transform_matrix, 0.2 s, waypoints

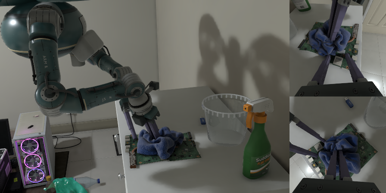R 321 -293 990, 31 30 -90, 63 -78 -4, 6. L 290 -225 968, 15 -64 -76, -97 -23 0, 50. Camera 124 -1236 1512, 16 91 -37, 98 -20 -6
right matrix: 0.714 0.626 0.314 0.321 0.552 -0.779 0.298 -0.293 0.431 -0.040 -0.901 0.990; gripper: 0.006
left matrix: 0.172 -0.974 0.148 0.290 -0.737 -0.227 -0.637 -0.225 0.654 0.000 -0.756 0.968; gripper: 0.050

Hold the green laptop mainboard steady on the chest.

right matrix: 0.721 0.623 0.302 0.313 0.553 -0.781 0.291 -0.289 0.417 -0.043 -0.908 0.994; gripper: 0.004
left matrix: 0.180 -0.974 0.140 0.287 -0.764 -0.229 -0.603 -0.214 0.619 0.001 -0.785 0.949
